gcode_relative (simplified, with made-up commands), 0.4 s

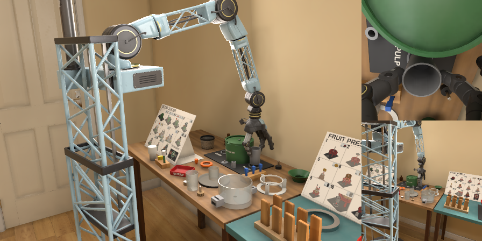R 697 -195 98, 3 0 -100, 99 -13 3, 51, tips 0 -39 176, 30 96 176, 0 36 178, -30 96 176. Camera -668 -1169 707, 64 73 -25, 74 -67 -5

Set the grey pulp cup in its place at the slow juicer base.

G91 G1 X-2.0 Y0.7 Z-4.8 A0.6 B-0.9 C0.0 S36.3
